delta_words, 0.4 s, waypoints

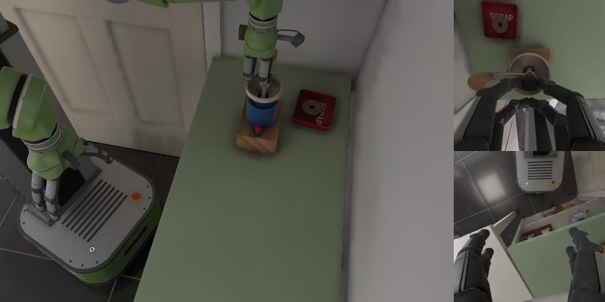R -302 682 364, 0 100 0, 53 0 85, 126, tips 18 -74 147, 18 74 147, -18 74 147, -18 -74 147. L 72 688 657, 0 100 0, -25 0 -97, 19, tips 19 17 146, 18 -18 146, -18 -5 141, -18 4 142. Base. Camera 918, 0 84 54, 100 0 0

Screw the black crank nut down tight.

R right 0 tipaway 0 L up 1 away 3 cw 8 close 15t499461475i502552460m500536470r500463470 B500500500
